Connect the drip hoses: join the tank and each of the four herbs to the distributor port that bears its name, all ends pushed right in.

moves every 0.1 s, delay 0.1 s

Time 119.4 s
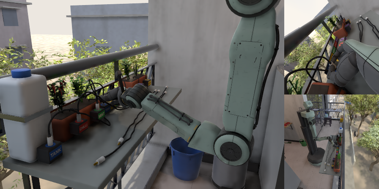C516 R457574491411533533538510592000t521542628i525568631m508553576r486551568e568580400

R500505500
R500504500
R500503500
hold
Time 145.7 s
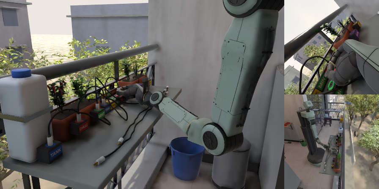C516 R470576526403512520520496598000t527543628i524568630m508554576r487552567e562580410

R501510499501504498500t496515493
R501509498500505499500t498516491i503485491
R500508499499505499500
R500509499499505500500
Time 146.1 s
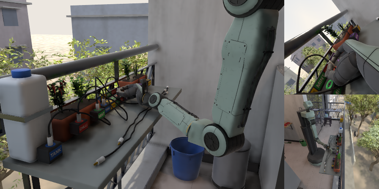C516 R470576526405515526525491597000t527543628i525568630m508554576r487552567e562580409

R500507499499505500500
R500507500499505500500
R499508500499505500500
R499508500499505499500
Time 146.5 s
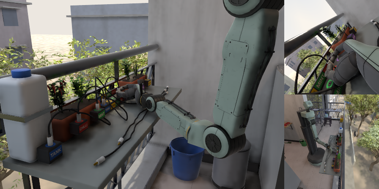C516 R471577526407515533532492594000t528543628i528568630m508554576r487552567e563580407

R500505500500505500500
R500504499500505500500
R500505499500505500500
R501503500500505500500
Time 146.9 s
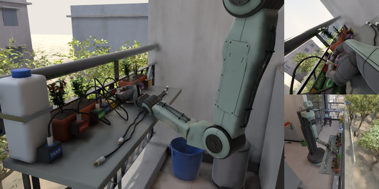C516 R470578526410515540540492592000t524544628i528568630m508554576r487552567e562580407

hold
Rt503515491i500484490
hold
hold
